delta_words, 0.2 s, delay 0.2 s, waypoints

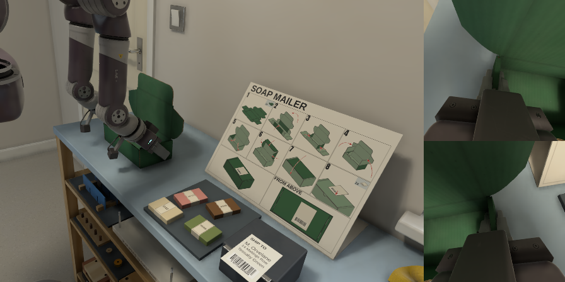R -106 450 814, 53 72 46, 68 -3 -73, 15. L -256 452 975, 49 73 47, 68 2 -73, 13. Base. Camera 479, 5 43 90, 99 -11 0

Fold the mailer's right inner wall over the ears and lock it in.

R down 11 away 1 tipaway 1 tipright 1 open 10 L right 1 down 5 tipaway 1 tipright 1 close 13 B500500500
